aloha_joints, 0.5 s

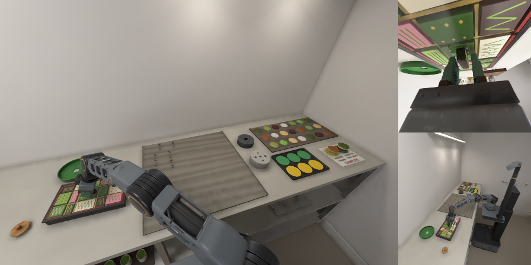R joints -41 66 43 25 54 -57, 542 503 63, 3 47 -88, -100 6 0, 28. Torso joints 489. Base. Head -18 37. Camera 23 140 681, 76 -25 -60, -31 -95 0
[-0.716, 1.144, 0.746, 0.431, 0.934, -1.001, 0.30, 0.489, 0.000, 0.000, 0.000, -0.314, 0.646]

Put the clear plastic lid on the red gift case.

[-0.716, 1.106, 0.747, 0.421, 0.967, -0.983, 0.40, 0.489, 0.000, 0.000, 0.000, -0.314, 0.645]
